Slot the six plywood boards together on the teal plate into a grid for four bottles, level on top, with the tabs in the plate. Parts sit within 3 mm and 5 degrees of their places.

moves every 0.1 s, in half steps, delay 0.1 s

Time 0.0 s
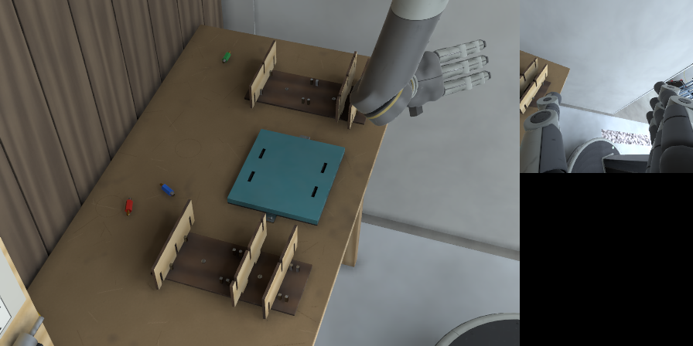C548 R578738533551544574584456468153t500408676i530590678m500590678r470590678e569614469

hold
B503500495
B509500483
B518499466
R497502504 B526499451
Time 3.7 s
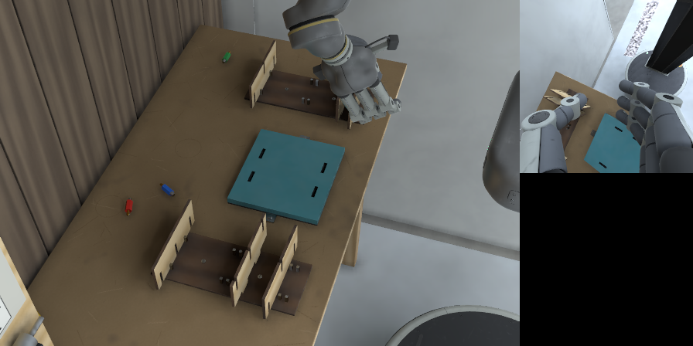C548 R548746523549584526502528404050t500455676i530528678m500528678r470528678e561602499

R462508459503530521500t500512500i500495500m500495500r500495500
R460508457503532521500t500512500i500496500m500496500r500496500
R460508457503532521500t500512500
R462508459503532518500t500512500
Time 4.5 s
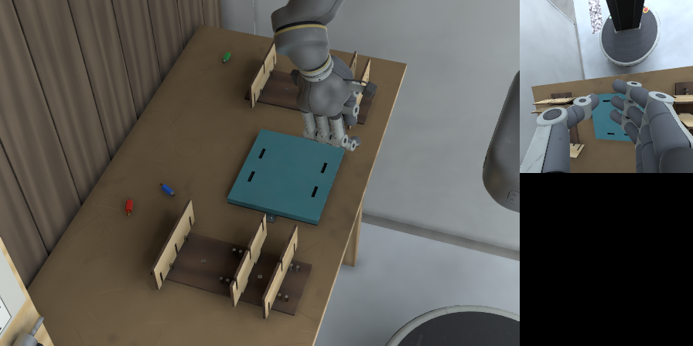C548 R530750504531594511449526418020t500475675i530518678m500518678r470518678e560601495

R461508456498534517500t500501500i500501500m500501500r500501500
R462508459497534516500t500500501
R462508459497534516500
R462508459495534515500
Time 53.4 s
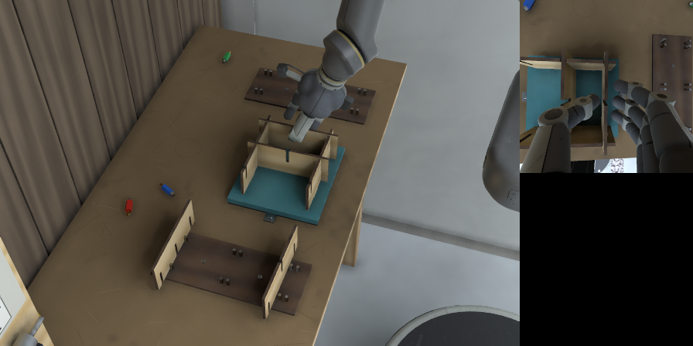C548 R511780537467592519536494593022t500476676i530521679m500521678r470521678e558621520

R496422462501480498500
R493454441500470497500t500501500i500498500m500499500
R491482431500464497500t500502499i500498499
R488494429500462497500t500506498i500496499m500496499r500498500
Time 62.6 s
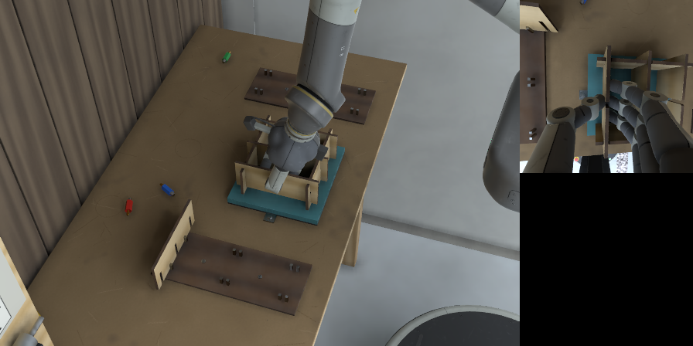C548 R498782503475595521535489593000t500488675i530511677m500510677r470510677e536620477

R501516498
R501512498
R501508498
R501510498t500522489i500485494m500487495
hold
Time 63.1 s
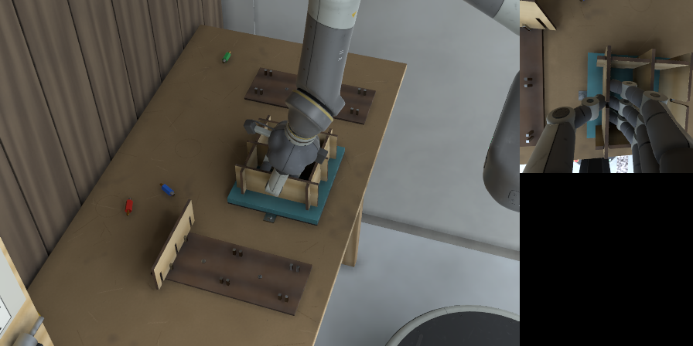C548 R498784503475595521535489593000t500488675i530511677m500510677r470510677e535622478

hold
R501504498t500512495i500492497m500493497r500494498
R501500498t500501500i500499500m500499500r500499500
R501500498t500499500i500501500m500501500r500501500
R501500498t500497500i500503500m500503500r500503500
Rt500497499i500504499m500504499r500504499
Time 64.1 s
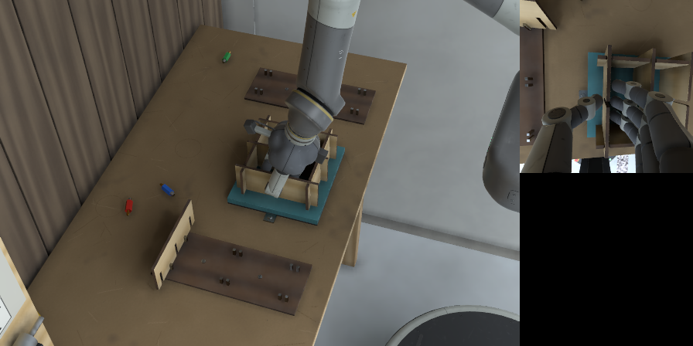C548 R499784503475595520535489593012t500482675i530517678m500517677r470517677e535622478

R500450500
R500440500
R500446500t500499500
R500460500
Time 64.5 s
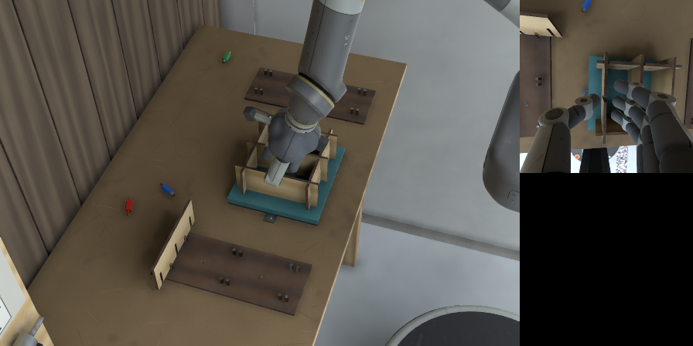C548 R499776503475595520535489593021t500477676i530521678m500521678r470521678e540614475

R500478500
hold
hold
Rr500501500
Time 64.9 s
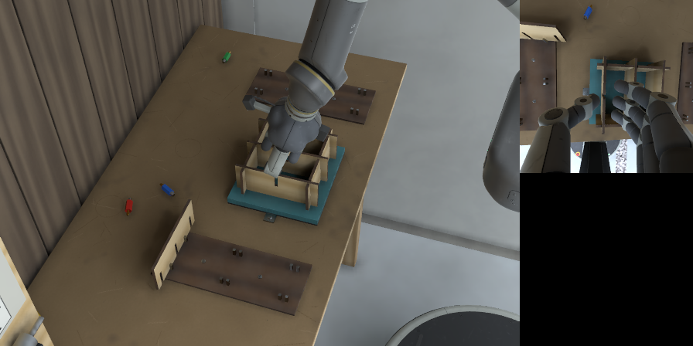C548 R499768503475595520535489593022t500476676i530522678m500521678r470521678e544609472

Rt500493503i500511503m500507503r500511503
Rt500473507i500533507m500527506r500534507
Rt500451506i500579494m500551505r500579494
Rt500443500i500586481m500557499r500587481
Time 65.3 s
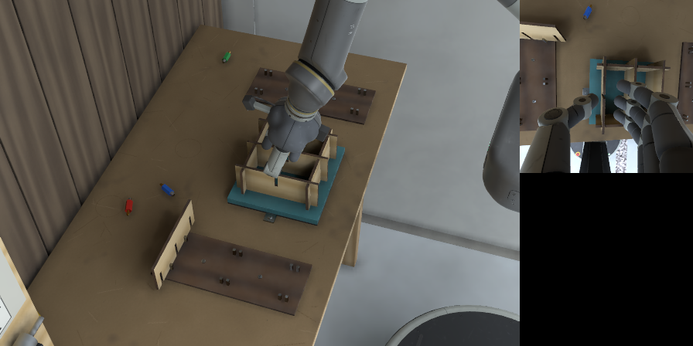C548 R499768503475595520535489593027t500474677i530526679m500524679r470526679e544609472

Rt500451494i500569474m500546494r500569474
Rt500470493
Rt500484494i500516488r500515489
Rt500493497
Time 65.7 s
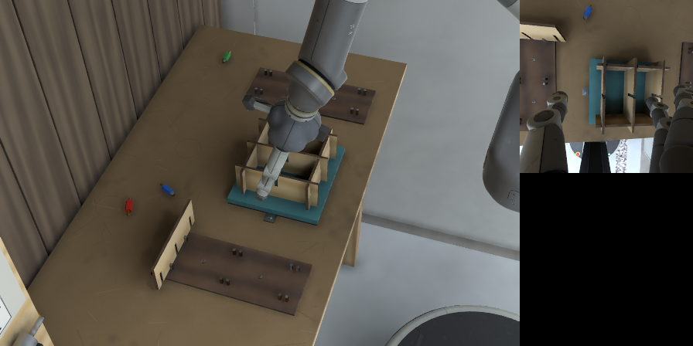C548 R499768503475595520535489593150t500414679i530618662m500587680r470618662e544609472

Rt500499498m500499499
R494500498498494499500t500509499i500501499m500490500r500501499
R485498493500486497500t500511500m500488500
R474498488498478496500t500511500m500489500
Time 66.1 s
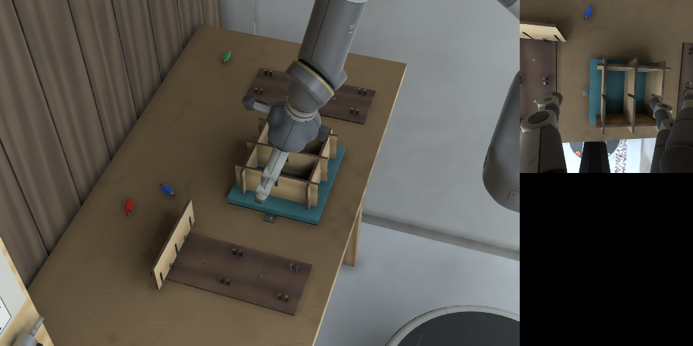C548 R498768503475595520533489594152t500411676i530625657m500587678r470624657e544609472

R466500481497470495500t500509499m500489499
R462500480497466495500t500507499m500489499
R462498480498466496500t500506500m500489500
R462498480497466497500t500506500m500488500
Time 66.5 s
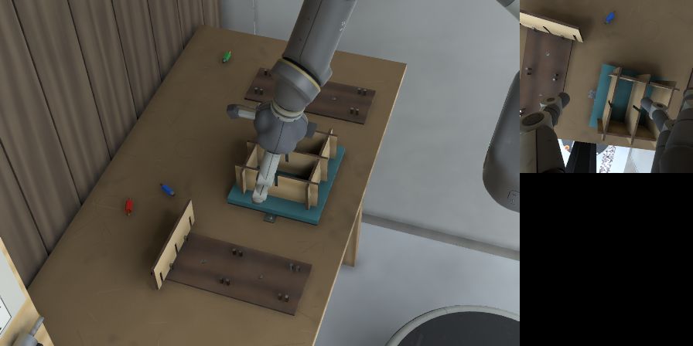C548 R491768499476596513513490599124t500424676i530625657m500571678r470625657e543610474

R462500477497464497500t500507500m500487500
R460500479497464497500t500508500m500488500
R460498479496466499500t500509500m500488500
R462498480496466499500t500509499m500488500
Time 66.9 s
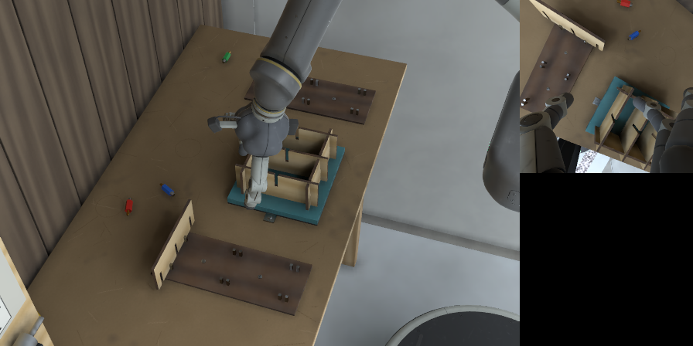C548 R484768494475597506489491599106t500429676i530625657m500558678r470625657e542613479

R462498480496466499500t500509500m500488500
R462498480496466502500t500509500m500488500
R460500479496464502500t500510500m500488500
R462500480496464502500t500510500m500488500
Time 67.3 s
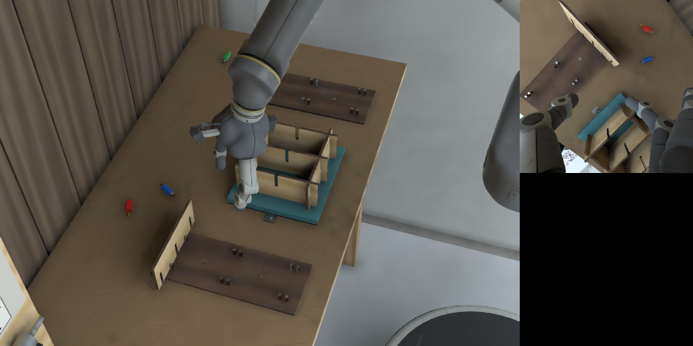C548 R474768489476597496460494591081t500440676i530625657m500543678r470625657e541616486

R460498481496466505500t500510500m500488500
R462500480496466505500t500511500m500488500
R460500479496466505500t500512500m500488500
R460502479495466506500t500512500m500494500
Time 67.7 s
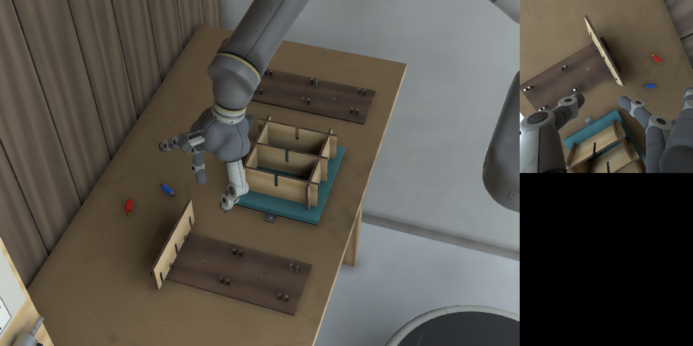C548 R465768484476596487437495577056t500450676i530625657m500530678r470625657e540621493

R462504480495466506500t500512500m500495500
R462508480496466507500t500512500m500496500
R463514478496466507500t500512500
R465518480496468507500t500513500
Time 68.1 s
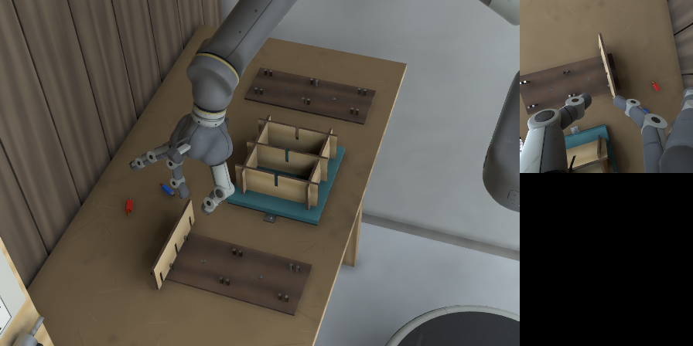C548 R457769479477595478419494558035t500463676i530625657m500522678r470625657e538629500

R466518481496472507500t500502499m500497499
R475514486496478507500t500508497i500496503m500486495r500496503
R484510491498486506500t500505500i500500501m500501500r500501500
R491506495t500508498i500498502m500492497r500498502
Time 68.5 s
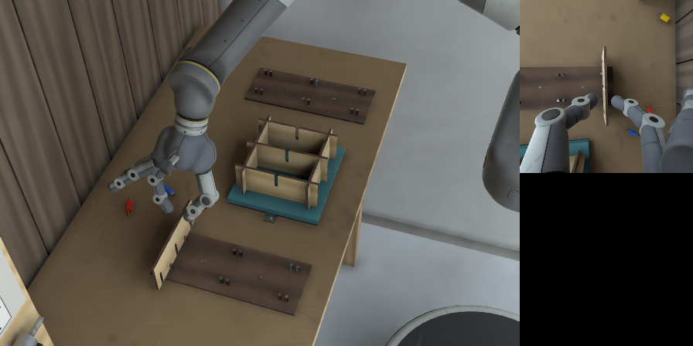C548 R450772475478593471409491540023t500472676i530625657m500519678r470625657e535639504

R497502497499498502500t500499501i500502498m500507502r500502498
R500500500t500500501m500502501
Rt500500501m500506502
hold
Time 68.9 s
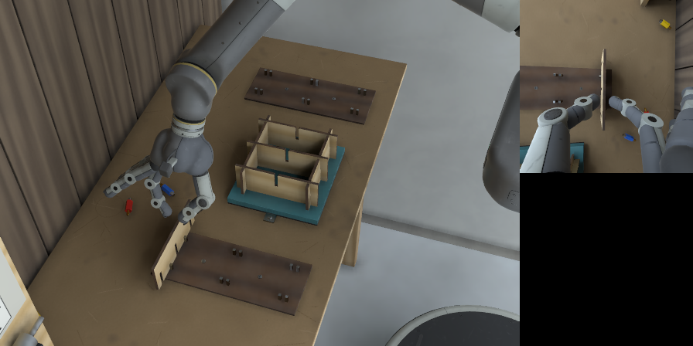C548 R448773474478593469407490536014t500477675i530623658m500514676r470623658e535641505

R500514500m500503501
R498532499i500501500r500501500
R500546500
R500548500t500502500m500498500
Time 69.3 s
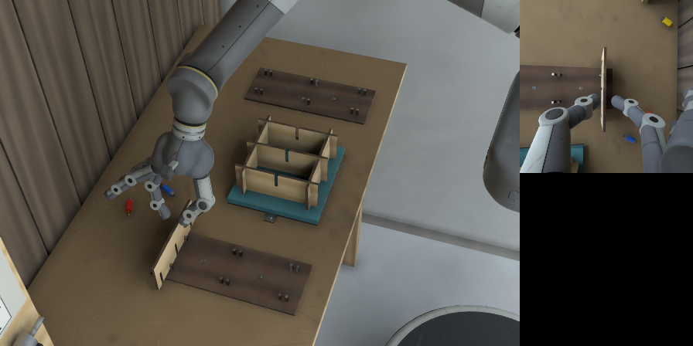C548 R448777474478593469407490536018t500478676i530625657m500519678r470625657e534644505

R502542501t500504500m500495500
R502534501
R500520500t500504500m500495500
R500508500t500504500m500495500
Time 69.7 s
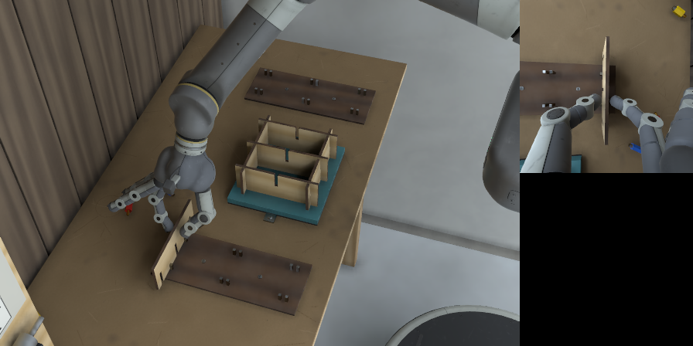C548 R448786475478593469407490536013t500480676i530625657m500516678r470625657e532651505

Rt500504500m500495500
Rt500504500m500495500
Rt500504500m500495500
Rt500502499m500495498
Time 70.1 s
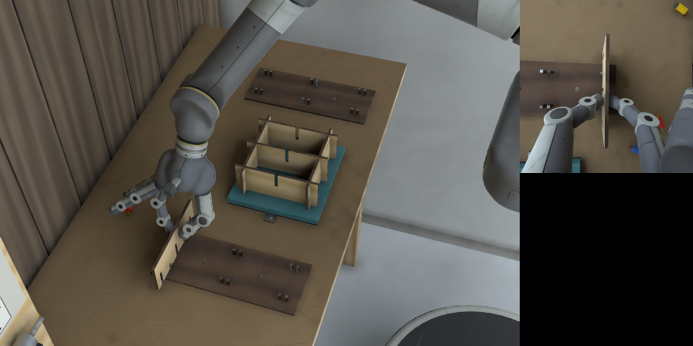C548 R448787474478592469407490536005t500484676i530625657m500512678r470625657e532652505

R500498500t500511495i500497503m500481490r500497503
R500480500t500520490i500493506m500468481r500493506
R502454501t500525487i500492507m500464477r500492507
R509426508i500492506r500492506
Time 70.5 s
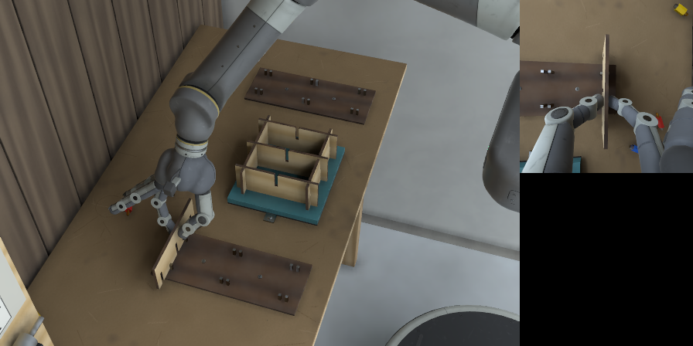C548 R448785474478593469407490536000t500486675i530623659m500509677r470623659e532650505

R520410517i500492506m500464478r500492506e535428515
R539414534i500492506r500492506e547426528
R560434552i500492505r500492505e557434541
R573460566i500492505r500492505
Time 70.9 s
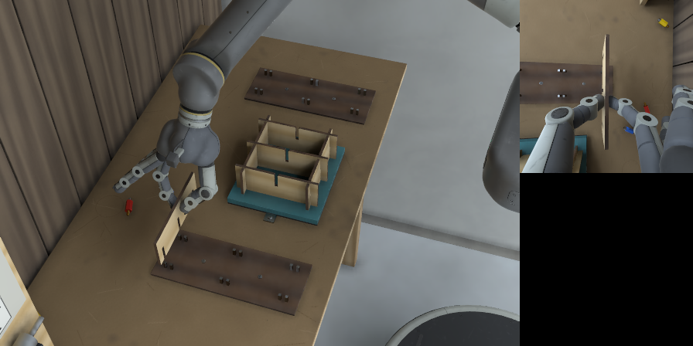C548 R453768479477593470407489536000t500486675i530613667m500509677r470613667e539635508

R579482571
R582496574i500493504r500493504
R582500577
R583502575498500499500
